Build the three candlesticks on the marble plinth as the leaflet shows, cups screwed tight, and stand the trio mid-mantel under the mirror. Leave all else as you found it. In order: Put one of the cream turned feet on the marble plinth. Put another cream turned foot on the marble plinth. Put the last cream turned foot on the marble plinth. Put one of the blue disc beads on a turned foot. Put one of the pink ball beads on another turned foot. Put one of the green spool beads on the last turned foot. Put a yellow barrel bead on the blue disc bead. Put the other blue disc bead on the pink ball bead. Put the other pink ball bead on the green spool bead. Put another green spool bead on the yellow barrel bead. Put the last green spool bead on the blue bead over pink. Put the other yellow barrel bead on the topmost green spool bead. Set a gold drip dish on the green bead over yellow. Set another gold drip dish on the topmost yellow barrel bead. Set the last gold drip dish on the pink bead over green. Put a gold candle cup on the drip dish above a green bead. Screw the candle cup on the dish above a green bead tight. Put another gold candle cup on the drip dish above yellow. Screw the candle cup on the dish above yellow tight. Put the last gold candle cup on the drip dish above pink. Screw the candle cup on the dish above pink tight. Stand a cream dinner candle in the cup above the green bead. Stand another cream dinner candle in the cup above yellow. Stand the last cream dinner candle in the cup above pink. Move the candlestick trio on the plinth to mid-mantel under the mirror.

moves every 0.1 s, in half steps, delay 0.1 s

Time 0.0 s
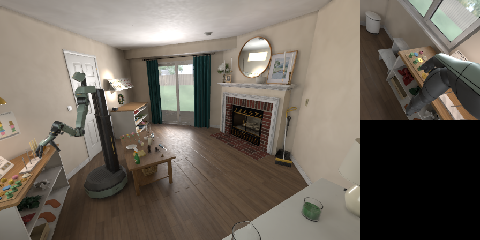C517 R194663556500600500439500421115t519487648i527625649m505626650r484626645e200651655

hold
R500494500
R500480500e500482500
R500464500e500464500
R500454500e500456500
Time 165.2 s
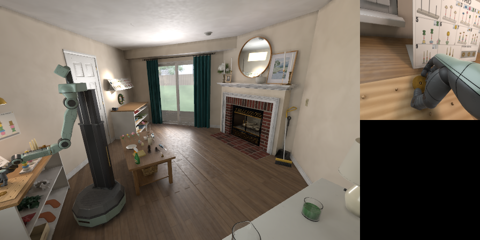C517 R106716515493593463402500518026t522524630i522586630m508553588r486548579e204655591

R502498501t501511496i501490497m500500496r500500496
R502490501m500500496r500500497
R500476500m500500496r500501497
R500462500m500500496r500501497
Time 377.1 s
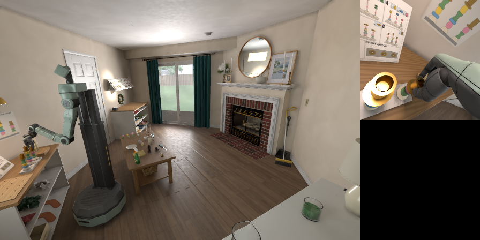C517 R086677620500600502403499524016t519530648i521578651m508552589r486548580e195655614

Rt502518496i502486495m500500496r500500496
hold
Rt501516496i502484495m500500496r500500497
Rm500500496r500500497
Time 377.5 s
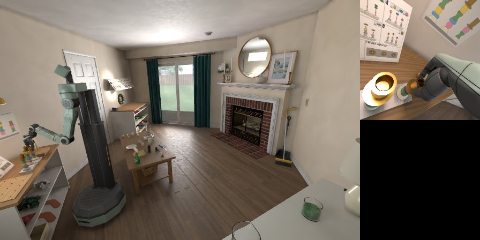C517 R086677620500600502403499524013t520533648i521577650m509552585r486548576e195655614

Rm500500496r500500497
Rm500500496r500501497
hold
Rm500500496r500501497
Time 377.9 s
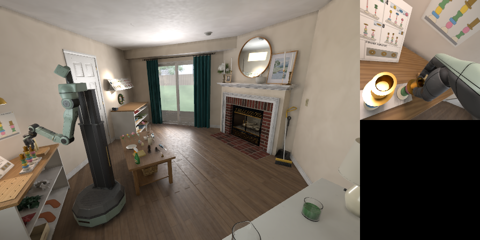C517 R086677620500600502403499524013t519533649i521577650m509553580r486549572e195655614

hold
Rm500501498r500501497
hold
hold
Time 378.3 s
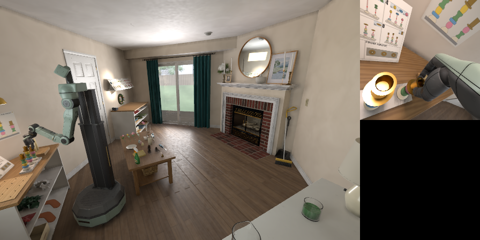C517 R086677620500600502403499524013t519533649i521577650m509553576r486550568e195655614

Rm500501499r500501499
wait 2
Rt501514497i502487497m500500501r500500501
Rt500500499i500500499m500499502r500499502
Rt499495500i500505500m500499503r500499503
Rt494496500i505503500m500500503r500499503
Rt487501500i512499500m500500503
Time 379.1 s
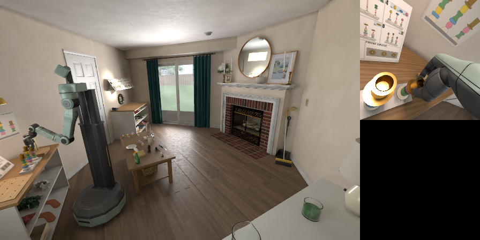C517 R086677620500600502403499524017t519531648i520579650m509553577r486550569e195655614

Rt483507500i516494500m500500503r500500502
Rt486509500i514492500r500500502
Rt495510500i505491499m500500502
Rt506513500i497488498
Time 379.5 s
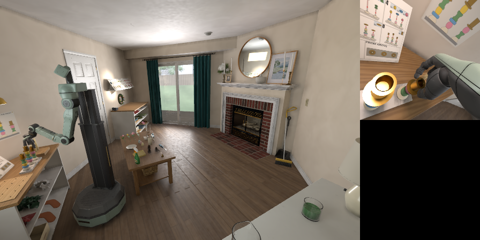C517 R086677620500600502403499524011t501534649i538576650m509553581r486550572e195655614

Rt512515499i492485496r500500501
Rt514510500i493489497m500500501
Rt514509499
Rt515509499i494490496
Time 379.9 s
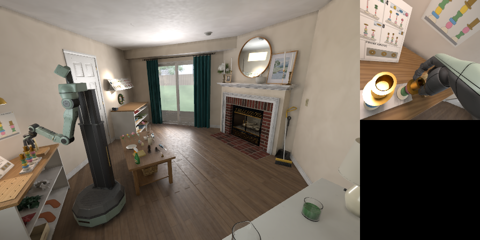C517 R086676620500600501403499524002t502540649i536569650m509553583r486550573e195655614

Rt516510498i493490495r500500501
Rt517511497i492490495
Rt518511497i492490495
Rt520512497i493489495m500500501
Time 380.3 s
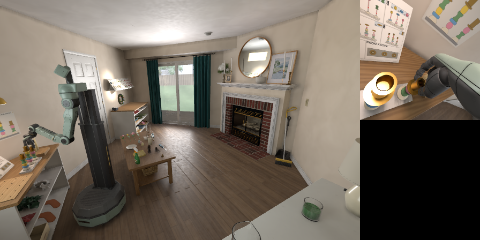C517 R086677619500600501403499523005t502538648i532571650m509553583r486550574e195655614

Rt521513497i494488496
Ri495488496
Rt512517496
Rt510510498i497494498
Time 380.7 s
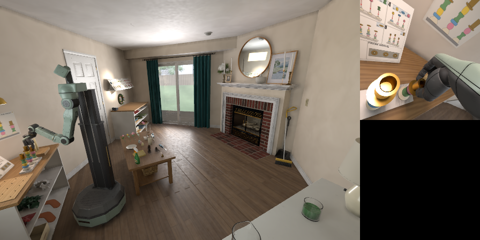C517 R086677618500600501403499523012t510533648i525573650m509553584r486550574e195655614

Rt503499499i498506500
Rt503495500i498510501
hold
hold
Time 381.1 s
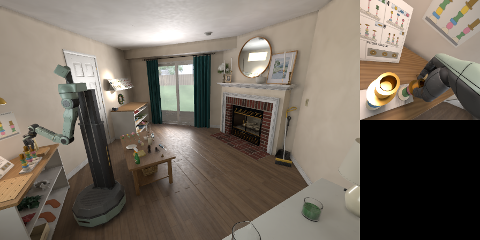C517 R086677619500600501403499524016t519531648i521579650m509553584r486550574e195655614

hold
hold
hold
Rt500501500i499501500m499500503r500499503
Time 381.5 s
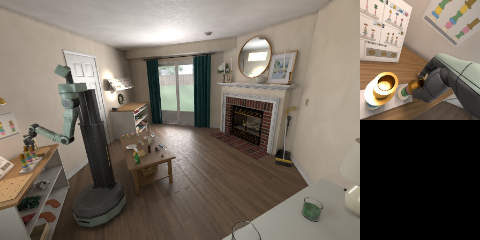C517 R086677620500600502403499524020t519528649i521582650m509553584r486550574e195655614

Rr500499505
Rr500499505
R500496500t500497500i499503500m500500502
R501492503t500495500i500504500m500500502
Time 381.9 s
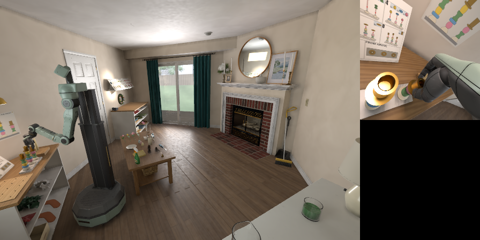C517 R086677620500600502403499524020t519529649i520583650m508553587r486549579e195655614

R501478503t500496500
R501464503m500499502
R495456513497502501500
R487458527494504503500
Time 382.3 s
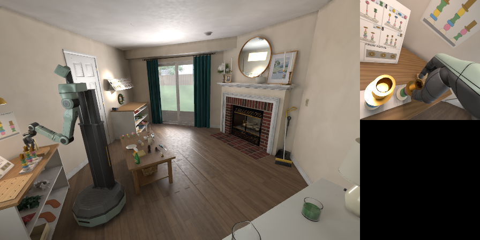C517 R086672620500600502403499524026t519525649i520587650m508553589r486549580e193654615

R479474545491508504500
R471494564487512507500t500501500i499498499
R463514578484514507500
R459528589482516508500t500505499i500495499m500500499r500500499
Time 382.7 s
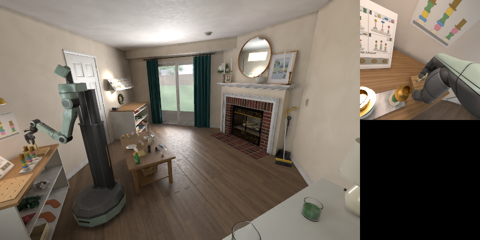C517 R081666629496600495405498530025t519525649i520586650m508552590r486549580e188652619

R457534595481516510500t500502500i500499500r500499500
R457538595481516510500t500502500i500499500
R458540594481516512500t501507499i501494499m500500498r500500498
R458540594481516512500t500501500i500500501m500500501r500501500
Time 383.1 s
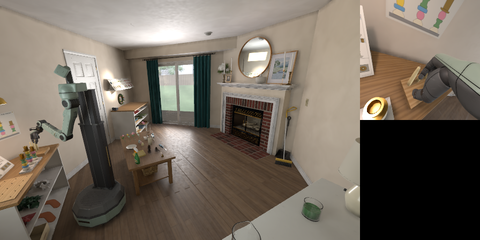C517 R072673649489598481409498541021t519528648i520584650m508552589r486548580e184649628

R458540594482518511500t500502500i500498500m500500501r500501500
R457540593482518511500t499497501i499503501r500500501
R460540587484516512500
R463536582485516510500
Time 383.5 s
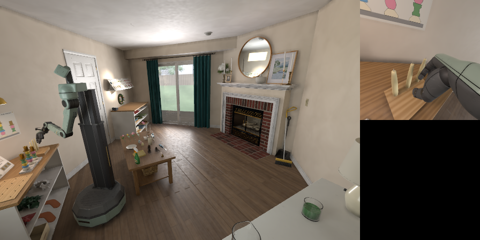C517 R062682669480593469415499552018t520531648i520582650m508552589r486549579e178644638

R464534567488514509500t500499500
R464530544492512507500
R468524516495508504500
R475516495498504503500
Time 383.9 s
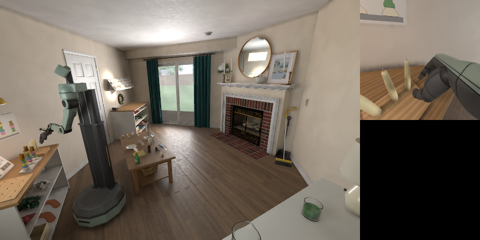C517 R053689683471588461420500560020t519529649i520584650m508552589r486548580e171635647

R485510487
hold
hold
hold
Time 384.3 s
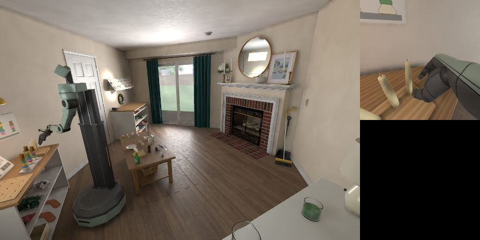C517 R049691682469587461421500561020t519529649i520584650m508552589r486548580e168633648

hold
hold
R494504490
R488508484
R481510478
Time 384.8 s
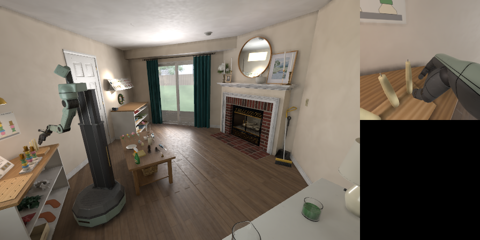C517 R049692681469587461421500561020t519529649i520584650m508552589r486548580e168633647

R478508474
R483506477498502499500
R490504485
R497502494
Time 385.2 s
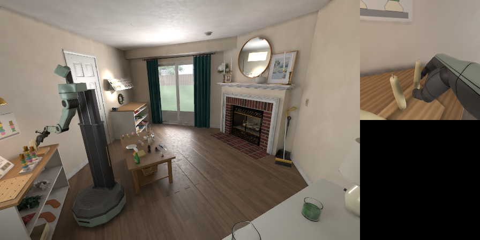C517 R045694676469587460421500562020t519529649i520584650m508552589r486548580e165631646

hold
R500500500
Rt500502500i500497500
Rt500505500i501493500
hold
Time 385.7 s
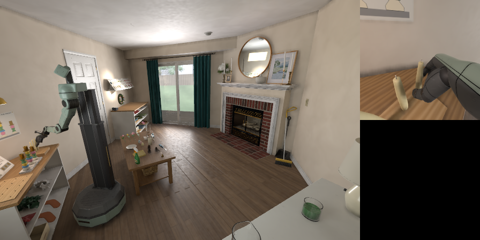C517 R044694675469587460421500562020t519529649i520584650m508552589r486548580e164631645

Rt500504500i501493500
Rt500504500i501494500
Rt500504500i501493500
Rt500504500i501493500
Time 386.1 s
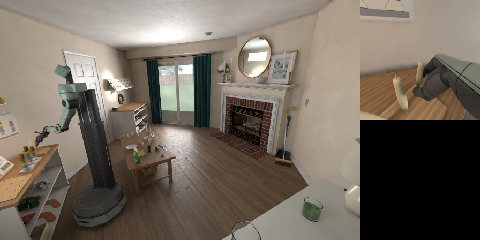C517 R044694675469587460421500562010t519535649i521575651m508552589r486548580e164631645

Rt500504500i500494500
Rt500503499i500496498
Rt501508498i501492497m500500498r500500498
Rt501513496i502488495m500500496r500500496
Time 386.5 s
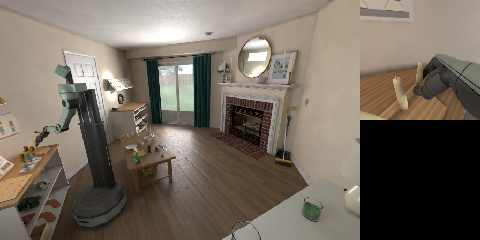C517 R044694675469587460421500562006t519537649i521570651m508552589r486548580e164631645

Rt501514496i502487495
R500498500t501515496i502486495m500500496r500500496
R500490500m500500496r500500497
R500478500t502515496i503485495m500500496r500500497
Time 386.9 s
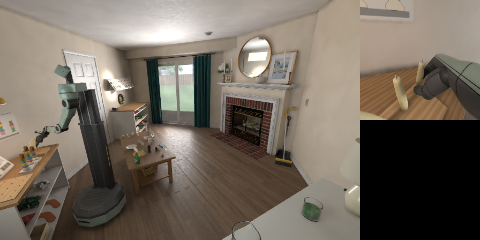C517 R044694675469587460421501562004t519538648i522569650m508552585r486549575e164631645

R500468500m500500496r500501497
R500462500m500500496r500501497
R502450501m500500496r500501497
R505442498m500501497r500501497
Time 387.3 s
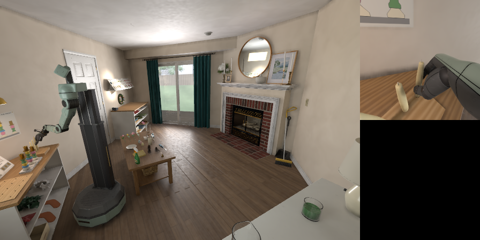C517 R044688675469587461422500562003t519538648i523569650m508553579r486549571e165632645

R524446490501498503500
R543458481502498504500
R561470473502498504500m500501499r500501499
R572478467502496504500
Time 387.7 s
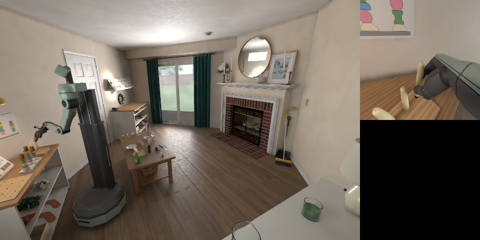C517 R049677673468587462421498562004t519538648i523569650m508554577r486550568e171638642

R578484464502496504500
R582482457502496505500
R582480448502496505500
R581478438502496504500
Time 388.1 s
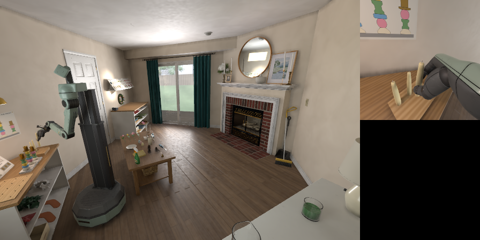C517 R066672665465586464421493560004t519538648i523569650m508554576r486551567e187649635

R576478430504496505500
R569476422503496506500
R564476419502496505500t503515496
R560474414502496505500
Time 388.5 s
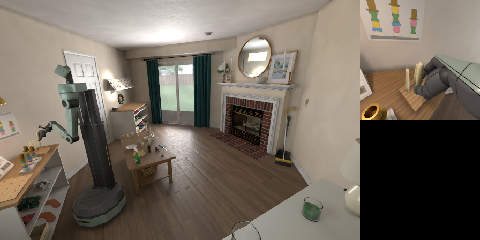C517 R082667651462586466420487559004t519538648i523569650m508554576r486551567e204657625

R558476413502496504500
R556476412502496504500
R556474412503496506500
R556474412503496506500
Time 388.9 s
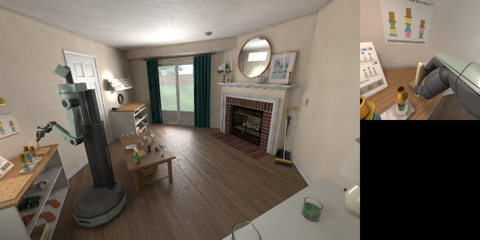C517 R095661632459585468420483557004t520538649i523569650m508554576r486551567e218660617

R556474412502496505500
R556474412502494504500
R554476413504494505500
R547476414503496506500
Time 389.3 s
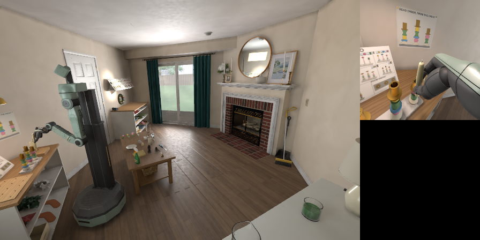C517 R108655613455584470419477555004t520538649i523569650m508554576r486551567e233661614

R539476414502496505500
R529478416502496505500
R520480415502496504500
R505480411502496504500t504515495i501485495
